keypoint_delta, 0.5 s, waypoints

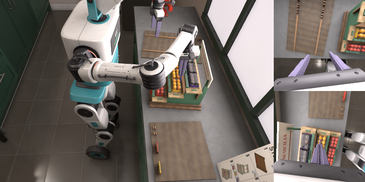R 264 766 722, 9 100 -1, -100 9 3, 3. L 150 787 1122, 0 100 1, 21 1 -98, 86. Base. Camera 1816, 3 79 61, 100 -4 0

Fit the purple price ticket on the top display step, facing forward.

R536507572516496500507500502 L501500499499500500499500500 B500500500
